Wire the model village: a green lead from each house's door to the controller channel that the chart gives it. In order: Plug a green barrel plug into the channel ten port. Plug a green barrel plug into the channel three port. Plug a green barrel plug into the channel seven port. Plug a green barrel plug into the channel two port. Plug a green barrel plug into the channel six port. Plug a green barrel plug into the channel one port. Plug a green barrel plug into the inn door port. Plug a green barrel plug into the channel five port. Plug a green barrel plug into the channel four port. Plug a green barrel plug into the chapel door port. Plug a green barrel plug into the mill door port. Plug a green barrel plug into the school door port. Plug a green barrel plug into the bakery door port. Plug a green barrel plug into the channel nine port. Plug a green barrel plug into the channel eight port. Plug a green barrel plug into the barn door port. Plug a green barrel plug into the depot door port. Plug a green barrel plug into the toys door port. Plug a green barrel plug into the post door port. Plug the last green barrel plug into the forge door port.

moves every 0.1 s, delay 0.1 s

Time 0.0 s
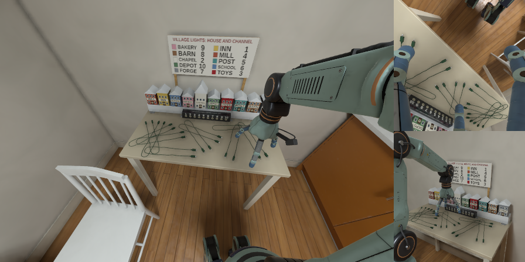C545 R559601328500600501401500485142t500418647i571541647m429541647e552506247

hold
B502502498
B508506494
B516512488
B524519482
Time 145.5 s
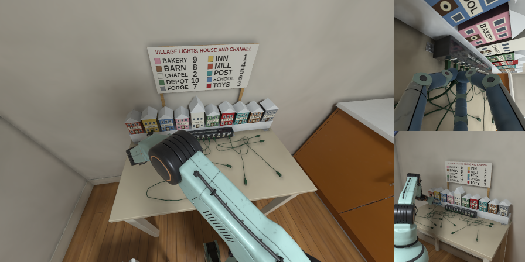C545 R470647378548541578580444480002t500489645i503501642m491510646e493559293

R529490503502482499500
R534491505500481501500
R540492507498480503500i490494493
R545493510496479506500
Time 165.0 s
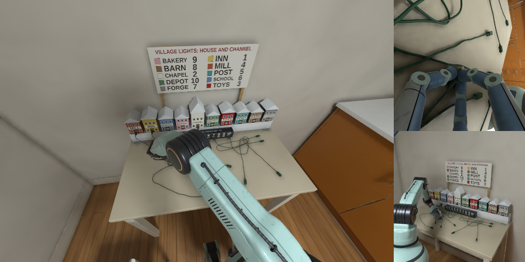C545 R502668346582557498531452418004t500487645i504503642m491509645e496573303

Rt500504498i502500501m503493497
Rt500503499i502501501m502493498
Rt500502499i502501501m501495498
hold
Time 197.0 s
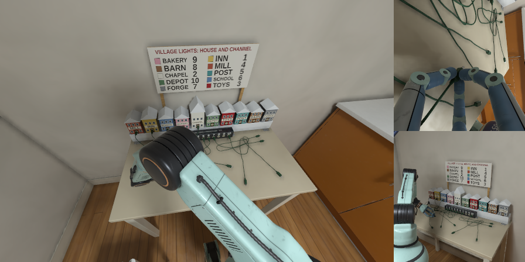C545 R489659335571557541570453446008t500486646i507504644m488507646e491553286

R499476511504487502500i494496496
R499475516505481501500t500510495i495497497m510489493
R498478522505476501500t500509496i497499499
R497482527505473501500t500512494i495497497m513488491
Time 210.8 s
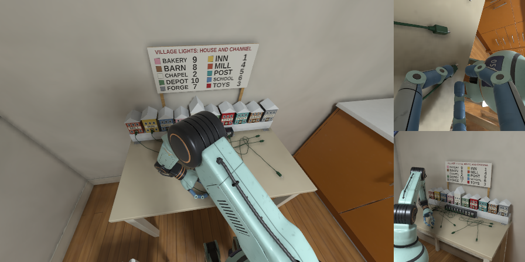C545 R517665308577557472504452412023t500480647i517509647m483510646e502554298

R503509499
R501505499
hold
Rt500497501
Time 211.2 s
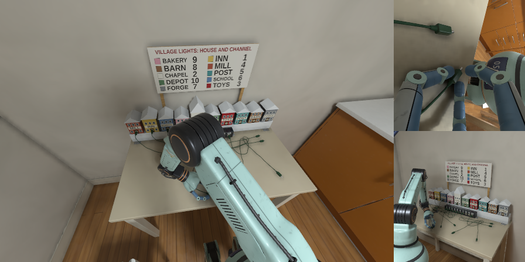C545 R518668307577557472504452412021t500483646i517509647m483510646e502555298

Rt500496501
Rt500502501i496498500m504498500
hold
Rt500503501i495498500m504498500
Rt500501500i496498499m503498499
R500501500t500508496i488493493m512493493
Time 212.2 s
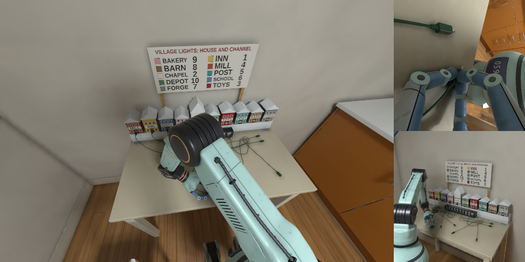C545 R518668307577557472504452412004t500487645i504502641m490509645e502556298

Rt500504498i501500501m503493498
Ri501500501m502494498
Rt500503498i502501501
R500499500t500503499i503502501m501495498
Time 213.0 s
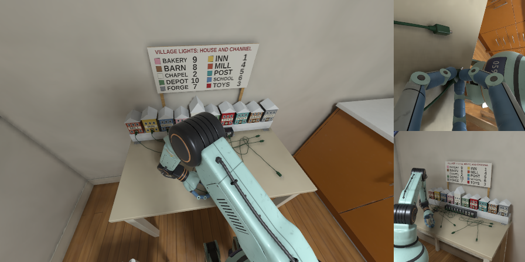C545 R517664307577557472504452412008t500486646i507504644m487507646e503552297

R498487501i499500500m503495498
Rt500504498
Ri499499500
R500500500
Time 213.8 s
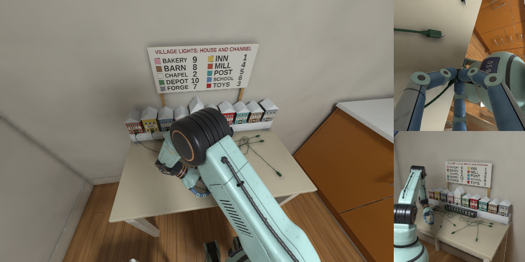C545 R517658308577558473505453412005t500487645i504502642m488508646e505547294

R506484510505483498500t500509496i497498498m509490494
R508486512505477495500t500508496i498499499m508491495
R508489513505473494500t500510495i496498497m510489493
R509492514504472494500t500512494i494496496m513488491
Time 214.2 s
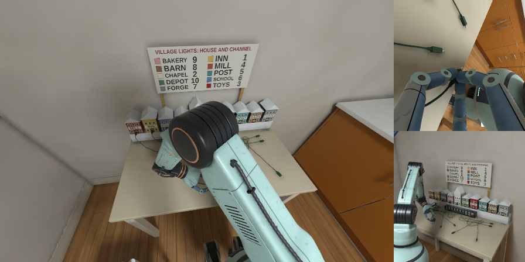C545 R520651314583556500527459413003t500488645i503502641m489508646e505541288

R510494515503471493500t500513493i492495495m515486490
R512495518502470493500
R513495520502471493500t500515492i491495494m517485488
R515496523501471494500t500517490i489494491m519484485
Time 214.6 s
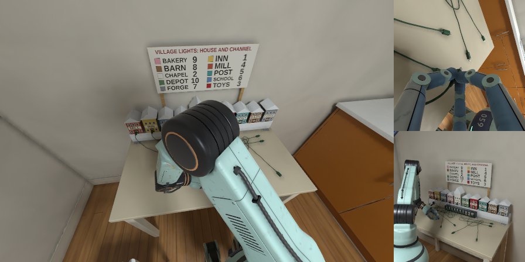C545 R525648322580547538558458430002t500488645i501501641m489507646e505538285

R517496526499470495500t500518489i488493490m520483484
R519497531498470498500
R522499536498471500500i489494491
R523501539498473501500
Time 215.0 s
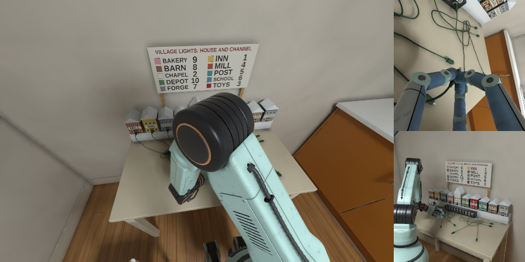C545 R532647336558544568580453462001t500488645i501500640m489507646e514533288

R523503540498476503500
R523505542498477504500m519482484
R523507543498478504500
R523510545499478503500
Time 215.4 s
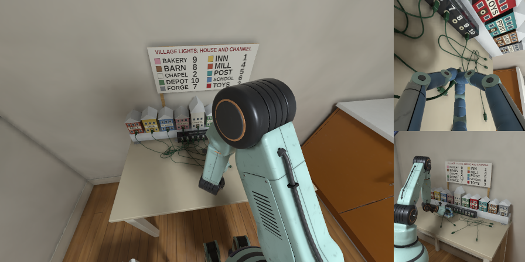C545 R540649355529548583590456494001t500488645i501500640m489507646e532532296

R522513546499478502500
R521517548499478501500
R519519546500479499500
R514521539501484499500i490494492m519481484
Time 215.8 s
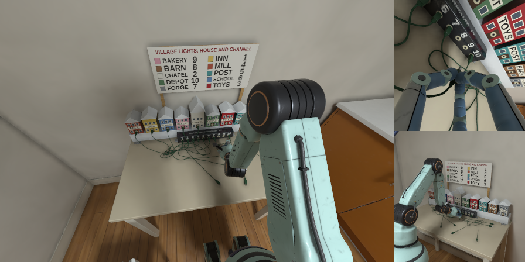C545 R547655375501550586588458524001t500488645i501500640m489507646e549539306

R509521531501490499500
R505517522
R503512514501499500500
R501506507t500516491i492496494m516482486
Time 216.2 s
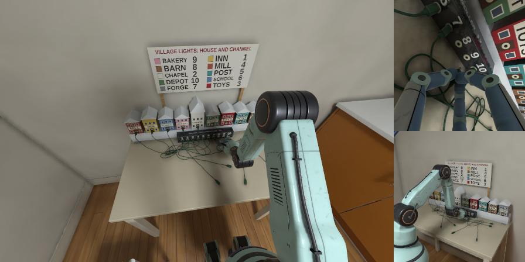C545 R550663387490549586583456534001t500488645i501500640m489507646e554548313

Rt500513493i497498498m512484490
hold
hold
hold
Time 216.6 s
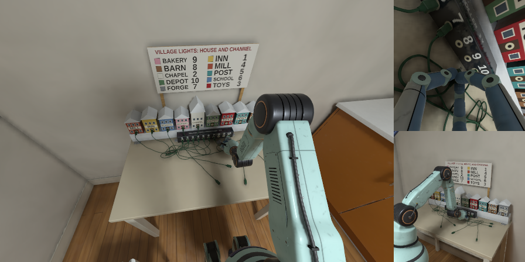C545 R550664388490549587583456534001t500488645i501500640m489507646e554549313

hold
R499499507501500500500
R499499513502500501500
R499499514502500501500
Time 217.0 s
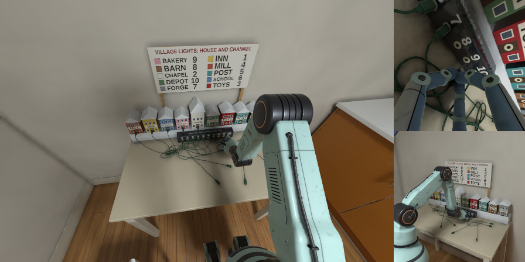C545 R550664391490547587584456533001t500488645i501500640m489507646e554550314

R499500511502500500500
R498500508
R499500507i497499498m512483489
R499500507
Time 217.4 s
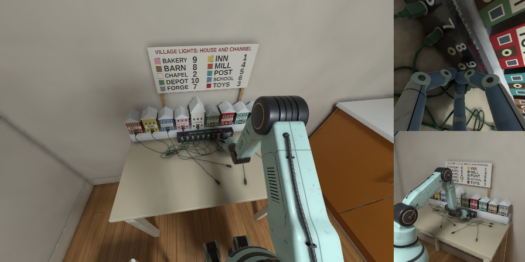C545 R549664395490546588584456533001t500488645i501500640m489507646e554551315

R499500507
R499500508i493496495m518491489
R499500509t500515492i491495494m521490487
R499501509t500517491i489493492m523488485
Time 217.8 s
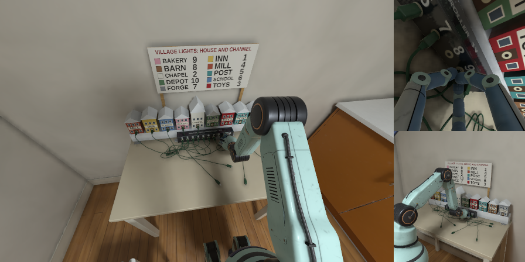C545 R549664397490546588584456533001t500488645i500501640m489507645e554552315

R499501509t500518490i488493491m523486484
R499501509
hold
hold
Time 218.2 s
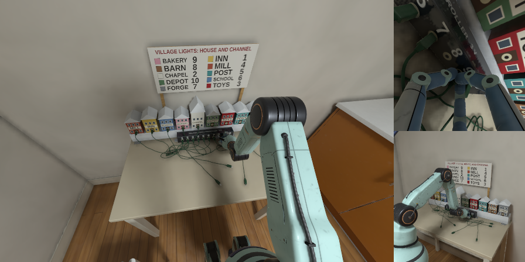C545 R549664399490546588584456533001t500488645i500501640m489507645e553552316

R500501503t500516491i491494493m520487486
R500500500t500506496i501500500m510493493
R500500499t500496500i513507505m498500499
R500500499t500492501i517509506m493502501
Rt500492502i516509506m492502502
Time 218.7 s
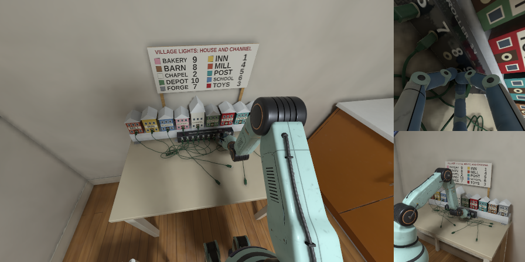C545 R549664398490546588584456533007t500486645i506504642m488508645e553552315

R500499498i509505503m493502502
R502494493499500500500m494502501
R504486487499501500500t500500499m495502501
R510476480500507498500t500501499m498501500
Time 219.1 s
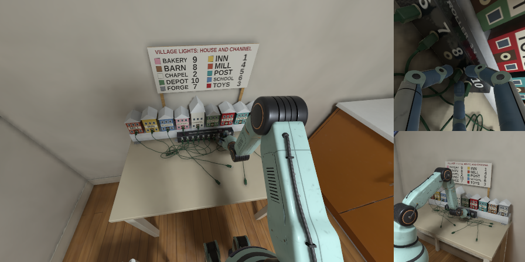C545 R550662396490547588584456533025t500479647i517510646m481510647e554548313

R517469475501514496500t500501500m501500500
R526471479501522493500i500499500m502499500
R533475485502529490500m502499500
R535482492501532491500
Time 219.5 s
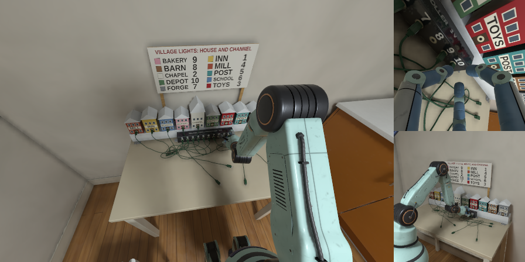C545 R560649387516545588585449511025t500480647i518510647m481510647e549538305

R536489497500533492500
R535495502500534495500m501500500
R533500505500535498500
R532504507499535501500
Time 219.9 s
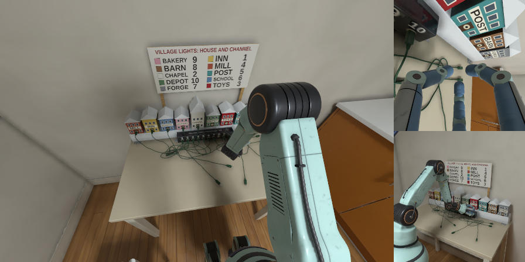C545 R577645385559541569575441470024t500480647i518509647m482510647e544541307

R531507509499534505500
R530511510500532509500
R528515509501529511500
R525520508501524510500
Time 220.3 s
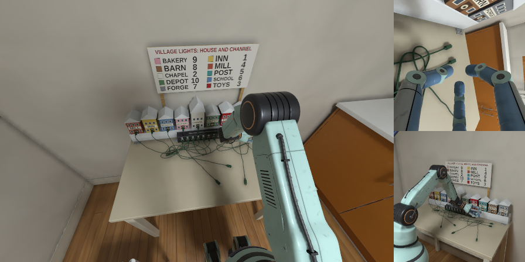C545 R591649388581549533557447437023t500480647i518509647m483510647e547551314

R521523507500517508500
R515521505500510505500
R509516503500504502500
R503508501
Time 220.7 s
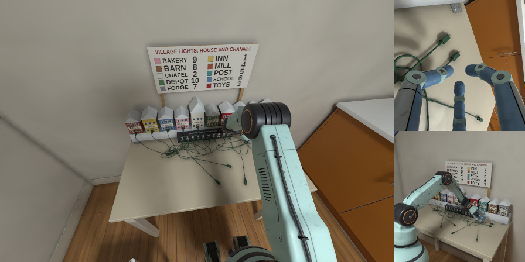C545 R599658389581557515547453425023t500480647i518509647m483510647e550561319

R501503500500500500500
R500500500
hold
R502500501
R512502504
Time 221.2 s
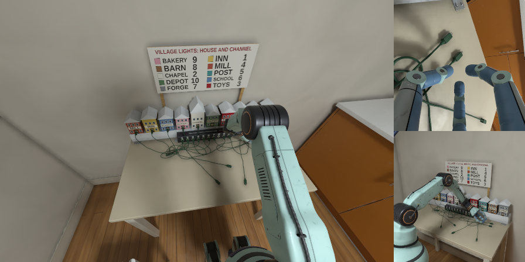C545 R600660390581557514547453425023t500480647i518509647m483510647e551562320

R523504507
R526507508
R522511507499500500500
R517513505
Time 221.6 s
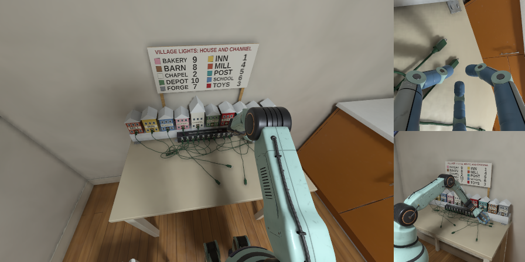C545 R609662393581557514547452425023t500480647i518509647m483510647e556566322

R512513503
R507511502
R502510501
hold
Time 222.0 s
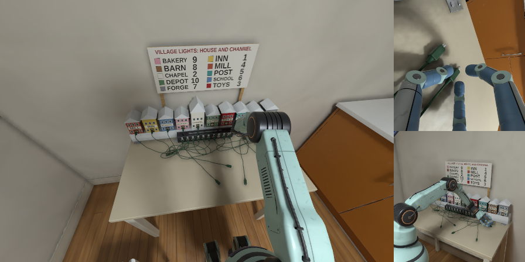C545 R613667394581557513546452426023t500481647i518509647m483510647e558571323

hold
Rt500497501
hold
Rt500503501i496498500m505497500
R500502500
Rt500504501i495498500
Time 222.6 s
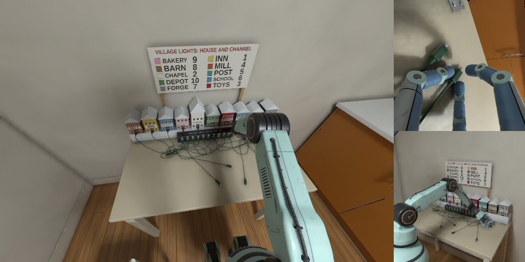C545 R613668394581557514547452426019t500484646i516509647m485509647e558571323

Rt500501499i497499498m504498498
R500501499t500506496i491495495m510494494
Rt500510494i487493492m515491491
Rt500507497i492496496m509493495
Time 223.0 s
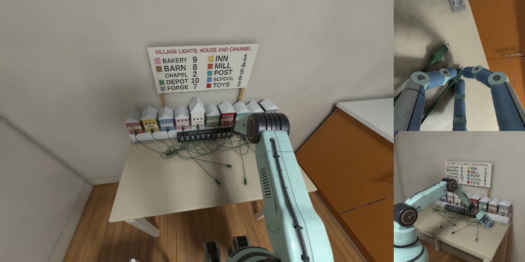C545 R613668394581557514547452426008t500487645i509505644m489508646e558571323

Rt500504498i499500500m504493497
Rt500505498m503491497
Rt500507497i500500501m505490495
Rt500505498i502501501m502492497
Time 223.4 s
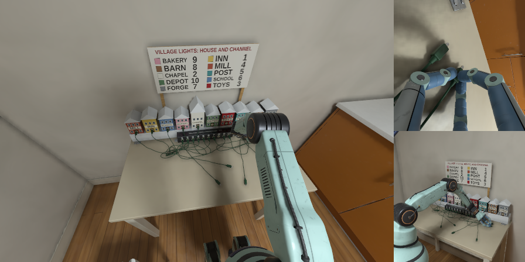C545 R613668394581557514547452426005t500487645i505503642m490508646e558571323

Rt500504498m502493498
Rm502493498
R499495500m502493498
R498488500
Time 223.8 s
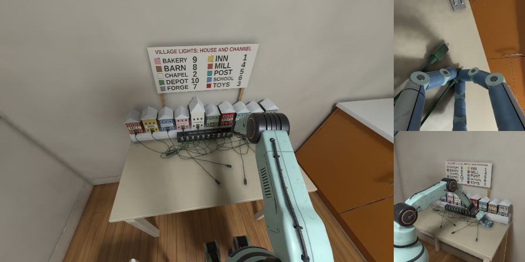C545 R613668394581557514547452426007t500486646i507504643m489507646e558571323

R497482499
R497480499
R498487500
R500496500
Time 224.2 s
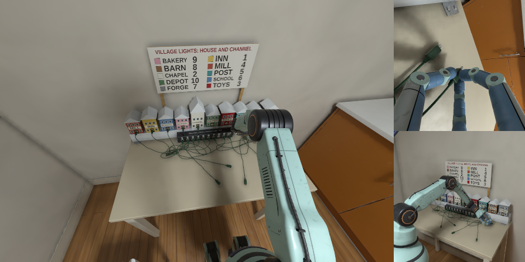C545 R612661394581557514547452426007t500486646i507504643m488507646e557565321

hold
hold
R498493499t500506497i499499499m506493496
R495486498501498499500t500508497i497498498m508492495
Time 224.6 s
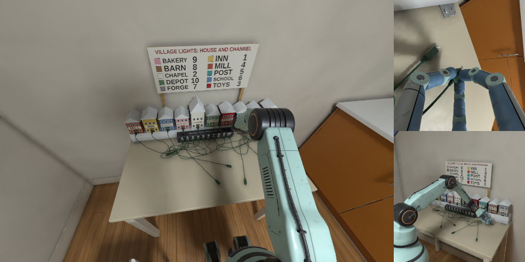C545 R612659393581557514547452426007t500486646i507504643m488507646e557564321

R487480495500493496500
R478479491499487492500i497498499m508491495
R470482488498480489500m508490494
R465487487497476489500
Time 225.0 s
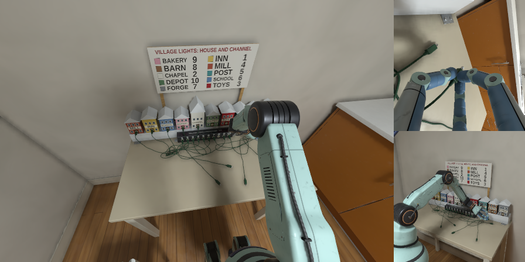C545 R603651391582549529555446436004t500487646i504502641m489507646e552553316

R462491486497473490500t500508496
R460494486498472492500i498499499m509489494
R459496486499472496500t500509496
R457499487499471499500t500511494i496498497m511488492
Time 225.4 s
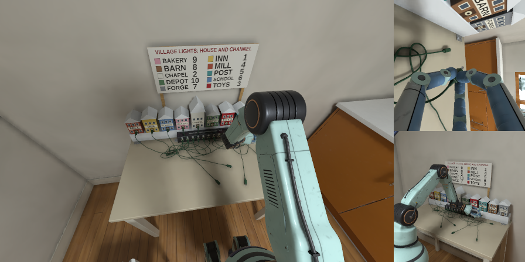C545 R585647386568541561569437464003t500487646i503501641m489507646e546543309

R456502488499471502500t500513493i495497496m513486490
R455505489499471504500t501515492i493496495m515485488
R455508491499471507500t501516491i492495494m518484486
R456512494499472509500t501518490i490494493m520482484
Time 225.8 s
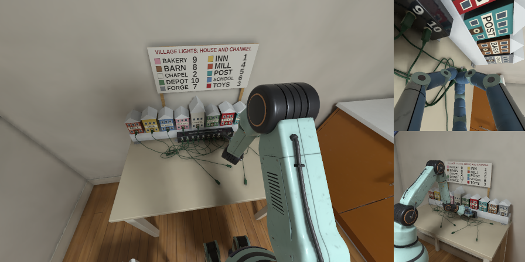C545 R564649381534544583581441499002t500488646i501501640m489507646e546538304

R457517499499473511500
R460521505498475511500
R469524509498481509500t501518489
R479524513499488506500
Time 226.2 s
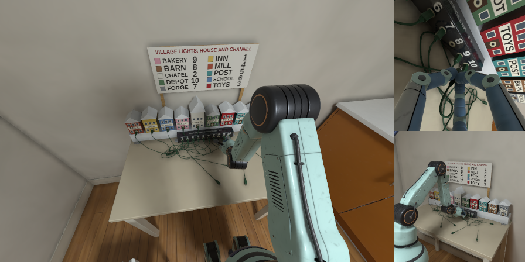C545 R545658382496549587584454529001t500488646i501500640m489507646e548542308

R488519514500493503500
R495513512
R499507507t500516491i492495494m521487485
Rt500513494i496497497m517489489
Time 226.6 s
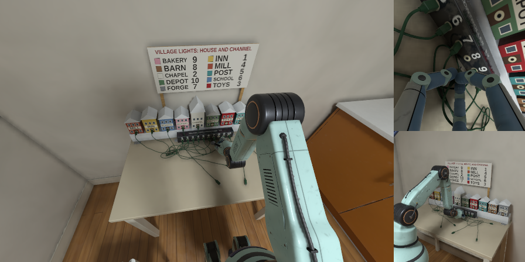C545 R541664387490549587583456534001t500488645i501501640m490507646e548549313

hold
Ri495497497
Rt500513493m517488489
R499499505501500500500
